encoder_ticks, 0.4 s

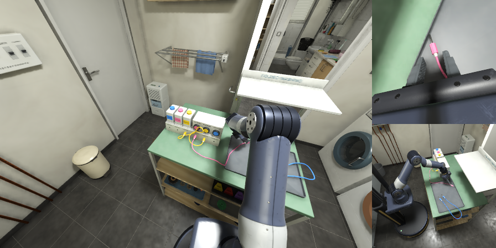R joints -10 49 75 135 -51 95, 640 -22 63, 31 -50 -81, -85 -53 0, 36. Torso joints 498. Base. Camera 21 179 671, 71 22 -67, 30 -95 0
1937,2603,2900,3589,1472,3134,36,498,0,0,2048

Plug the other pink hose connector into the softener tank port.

1968,2640,2909,3535,1552,3128,36,498,0,0,2048
